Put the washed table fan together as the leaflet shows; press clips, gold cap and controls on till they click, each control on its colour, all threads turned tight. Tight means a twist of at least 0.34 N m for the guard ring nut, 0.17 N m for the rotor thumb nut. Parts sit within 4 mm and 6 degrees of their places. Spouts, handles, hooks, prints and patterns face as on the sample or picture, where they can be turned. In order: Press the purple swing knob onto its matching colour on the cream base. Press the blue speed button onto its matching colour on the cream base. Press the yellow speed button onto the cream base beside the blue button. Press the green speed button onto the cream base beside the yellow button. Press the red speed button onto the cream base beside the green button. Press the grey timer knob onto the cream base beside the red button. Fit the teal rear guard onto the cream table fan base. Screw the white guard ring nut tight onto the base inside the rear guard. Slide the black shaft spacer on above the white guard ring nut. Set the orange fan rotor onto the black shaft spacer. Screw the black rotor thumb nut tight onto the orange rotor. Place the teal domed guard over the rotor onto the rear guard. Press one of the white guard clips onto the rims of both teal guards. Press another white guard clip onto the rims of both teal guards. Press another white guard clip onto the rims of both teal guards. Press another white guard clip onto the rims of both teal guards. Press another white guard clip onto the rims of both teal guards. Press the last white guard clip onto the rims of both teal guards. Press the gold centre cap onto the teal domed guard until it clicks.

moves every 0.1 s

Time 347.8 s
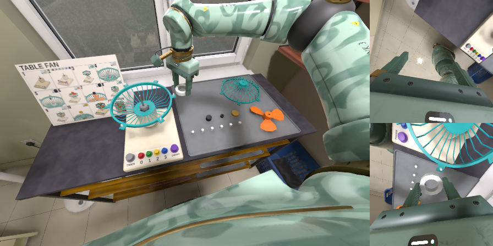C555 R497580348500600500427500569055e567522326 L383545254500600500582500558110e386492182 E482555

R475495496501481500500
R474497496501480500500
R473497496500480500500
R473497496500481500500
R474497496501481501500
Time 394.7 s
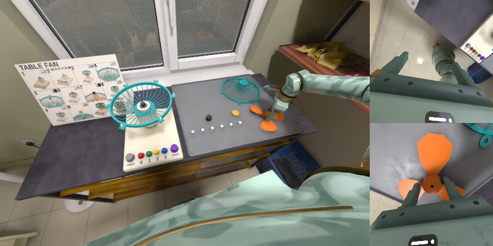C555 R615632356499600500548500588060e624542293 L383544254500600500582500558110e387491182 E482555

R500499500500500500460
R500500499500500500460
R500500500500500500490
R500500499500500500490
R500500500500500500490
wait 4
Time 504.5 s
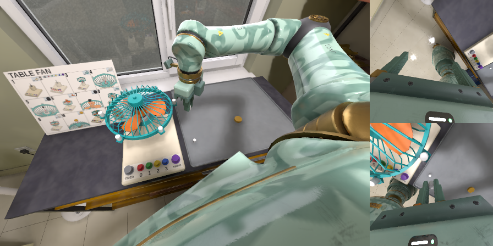C555 R503585330500600500548500588014e574532339 L382544222500600500564500577110e404491153 E466555

R460466514500506500500
R457472515500506500500
R454478516501506500500
R451483517501506501500
R450486517501506501500
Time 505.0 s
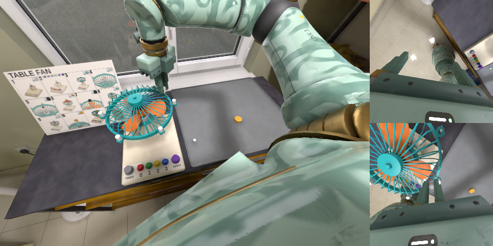C555 R480571338501600500557500582014e551524342 L382544222500600500564500577110e404491153 E466555

R450490518501506501500
R449494518501507501500
R449501518501507500500
R449508518501506500500
R450514518501506501500
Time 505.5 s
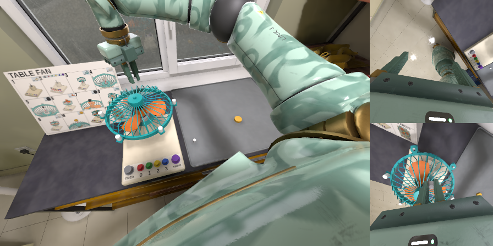C555 R453569348501600499566500575014e524521336 L382544222500600500564500577110e404491153 E466555

R453517518501506501500
R460519515501505501500
R470518511501504501500
R483513507501503500500
R493508504
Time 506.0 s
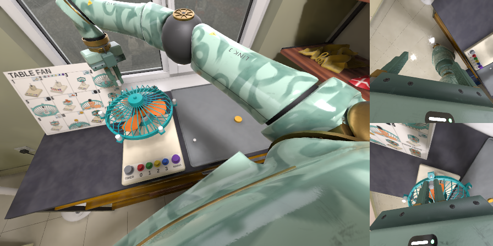C555 R435577354500600499572501569014e499527322 L382544222500600500564500577110e405491153 E466555

hold
hold
hold
hold
hold
R501504500
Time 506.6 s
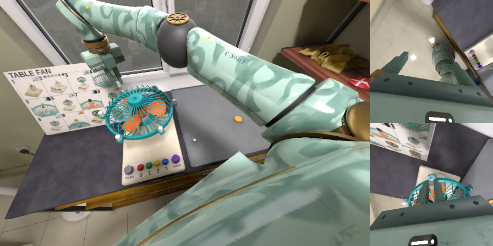C555 R434578354500600500572500569013e498528321 L382544222500600500564500577110e404491153 E466555

R501508500
R501513500
R501514500
R501514500
R501511500
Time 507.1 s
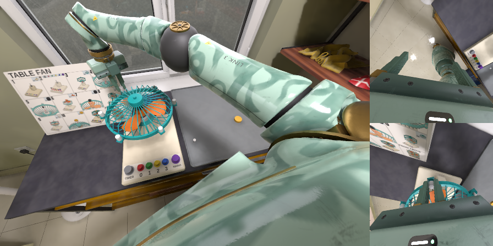C555 R435585355500600499572500569013e499531322 L382544222500600500564500577110e404491153 E466555

R501510500
R500510500
R501512500
R501516500500500500500
R501518500
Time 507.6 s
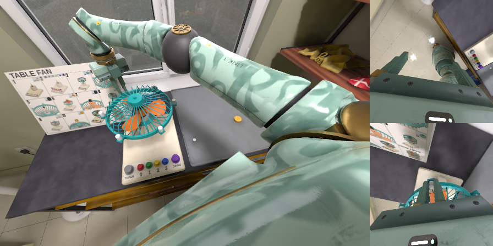C555 R434586355499600501572500569013e499533324 L381544222500600500564500577110e404492154 E466555

R501519501
R501520501
hold
hold
R501509501
R501499501
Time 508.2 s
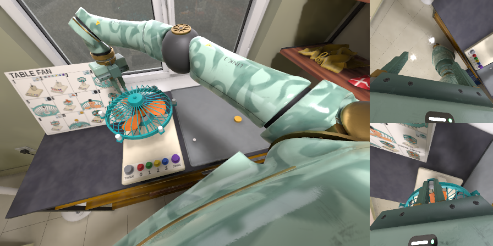C555 R434586355500600500572500569013e499533323 L382544222500600500564500577110e404491154 E466555

R501497500
hold
hold
hold
hold
R501497500500500500510
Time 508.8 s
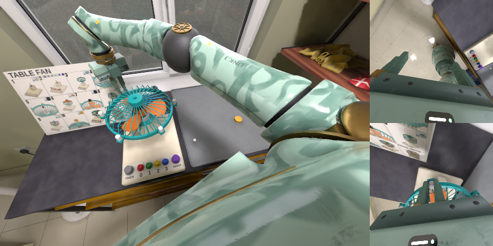C555 R435586354500600500572500569013e500532323 L382544222500600500564500577110e405491153 E466555

hold
hold
R500500500
hold
hold
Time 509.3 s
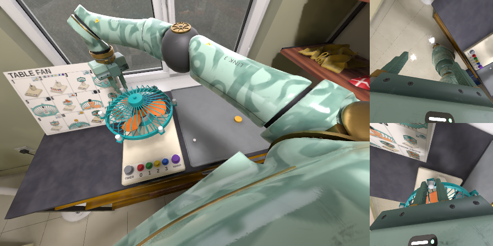C555 R435585355500600500572500569023e500532323 L382544222500600500564500577110e404491153 E466555

hold
R502493499
R505485500500501500500
R514476500500503500500
R525474499500504500506
R538477498500505500500
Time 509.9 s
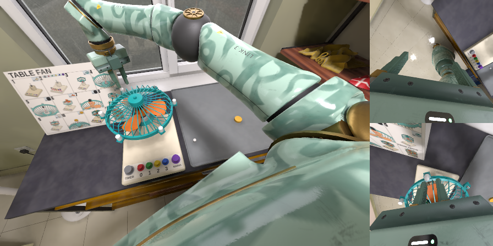C555 R440577355500600500575500566023e508527328 L382544222500600500564500577110e404491153 E466555

R547485496500506500500
R552492493500506500500
R553496491499506500500
R553498487499507500500
R552500484499507499500
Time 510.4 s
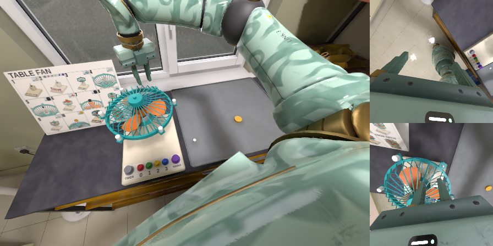C555 R465573351499600501582500558029e537524340 L382544222500600500564500577110e404491153 E466555

R551501481499506499500
R550501479499506499500
R549504476499507499500
R546507474499507499500
R543514472499506500500
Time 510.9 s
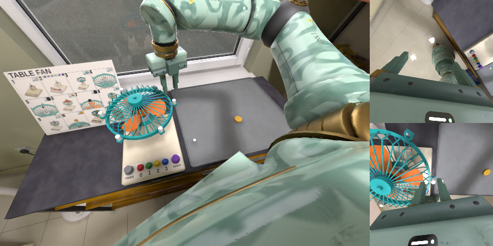C555 R490575339500600500588500548029e562527342 L382544222500600500564500577110e404491153 E466555

R539520472500506500500
R534529473499507499500
R529536475499507499500
R525541477499506499500
R522543479500506500500
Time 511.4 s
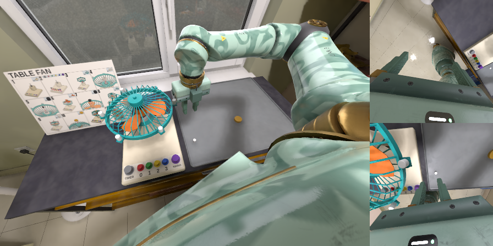C555 R507590326500600500593500538029e578536338 L382544222500600500564500577110e404491153 E466555

R516545483500506500500
R511548487500506500500
R507550492499506500500
R504549495499506500500
R502541497500505500500
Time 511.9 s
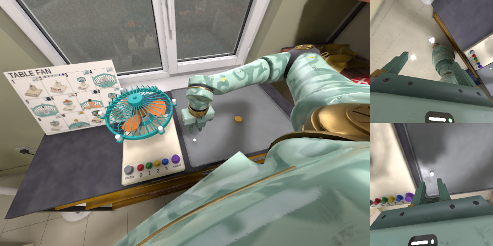C555 R512616320500600499596500527029e582549336 L382544222500600500564500577110e404491153 E466555

R502531498501504500500
R501518499
R500508500
R500502500
hold
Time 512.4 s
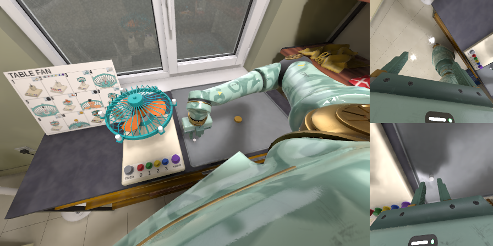C555 R513625320500600500597500524029e581553335 L382544222500600500564500577110e404491153 E466555

hold
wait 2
R500503500
R500508500
R501514500
R501517499
